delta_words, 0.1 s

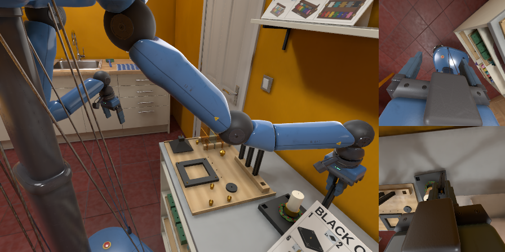R 504 476 496, 19 98 9, 42 0 -91, 18. L -359 513 979, 11 98 18, 85 0 -52, 94. Base. Camera 671, 3 48 88, 100 -6 0

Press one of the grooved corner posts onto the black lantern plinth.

R down 10 away 1 tipaway 0 close 18 L right 0 B500500500
